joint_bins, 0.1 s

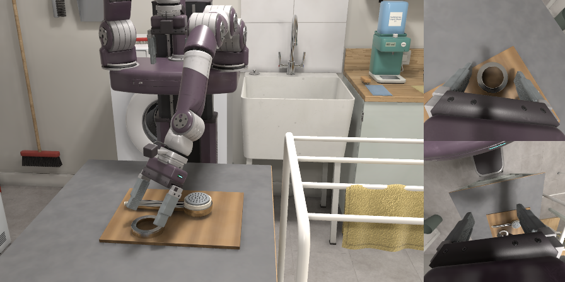R joints -46 10 -5 120 0 55 46, 284 39 336, 0 0 -100, 0 100 0, 94. L joints -7 69 10 63 75 20 79, 666 46 56, 47 -38 -80, -62 -78 1, 94. Torso joints 833. Base. Camera 1508 302 574, -92 -11 -37, -11 99 -1

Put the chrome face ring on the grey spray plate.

128 128 128 128 128 128 128 255 128 128 128 128 128 128 128 255 128 128 128 128
